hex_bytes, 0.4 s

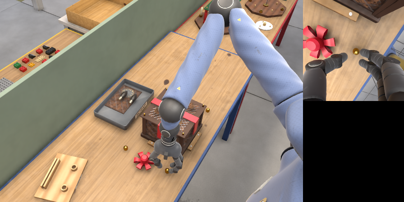R 87 1109 682, 1 100 -1, 98 -1 -21, 30, tips 0 -27 176, 15 25 178, -15 25 178. Base. Camera 1161, 2 72 70, 100 -2 0

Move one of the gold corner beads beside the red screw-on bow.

83B832929800800800CD1800800800800800800800800800800800800
